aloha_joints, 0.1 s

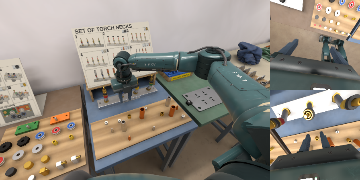R joints 85 34 -93 87 -94 84 -126, 513 -163 893, 1 0 -100, -2 -100 0, 33. L joints 5 106 11 125 113 -93 36, 314 364 1067, 0 0 -100, 0 -100 0, 110. Torso joints 382. Base. Head -24 41. Camera 106 -34 1318, 69 -31 -65, -41 -91 0
[0.086, 1.858, 0.192, 2.174, 1.966, -1.630, 0.630, 1.00, 1.491, 0.601, -1.631, 1.520, -1.639, 1.462, -2.192, 0.30, 0.382, 0.000, 0.000, 0.000, -0.419, 0.714]

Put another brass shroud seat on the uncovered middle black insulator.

[0.086, 1.863, 0.196, 2.171, 1.971, -1.632, 0.628, 1.00, 1.461, 0.655, -1.662, 1.659, -1.670, 1.423, -2.102, 0.33, 0.380, 0.000, 0.000, 0.000, -0.418, 0.714]
